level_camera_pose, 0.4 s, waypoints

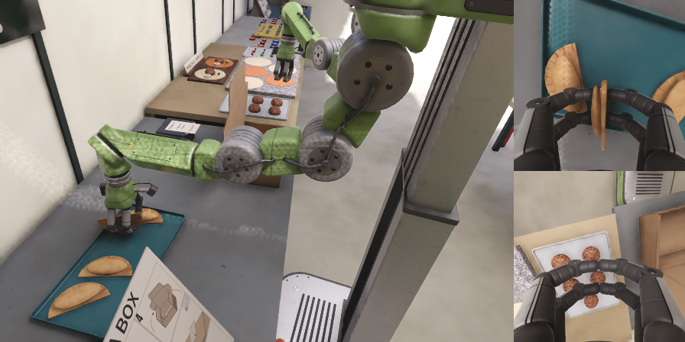R 139 503 1349, -4 99 -13, -34 -14 -93, 0, tips 19 -7 130, 18 6 131, -18 6 130, -18 -7 130. L -303 667 654, 0 100 1, -1 1 -100, 13, tips 19 16 130, 18 -14 130, -18 -17 130, -18 16 130. Base. Camera 697, 4 58 81, 100 -7 0
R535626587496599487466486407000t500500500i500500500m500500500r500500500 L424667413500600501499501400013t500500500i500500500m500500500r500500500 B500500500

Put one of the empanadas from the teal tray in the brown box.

Rt500502500i500498498m500498499r500503499 L430656416500600500498500400000t500498499i500504498m500504498r500495498
